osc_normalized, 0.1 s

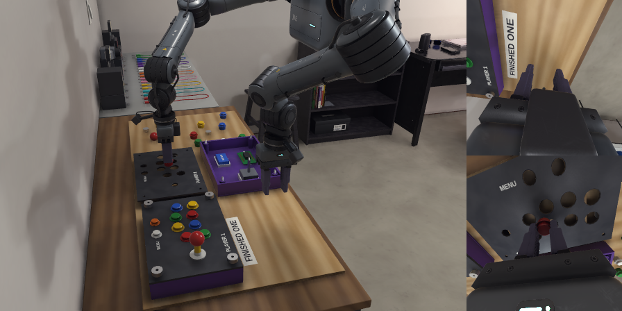R 512 -49 89, 0 0 -100, -11 -99 0, 23. L 268 298 143, 0 0 -100, -100 0 0, 40. Base. Camera 597 1168 720, -22 -86 -46, -97 25 0

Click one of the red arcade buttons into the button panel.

[0.024, 0.059, -0.033, -0.001, 0.011, 0.011, 0.63, 0.000, 0.000, 0.000, 0.000, 0.000, 0.000, 0.15, 0.000, 0.000, 0.000]
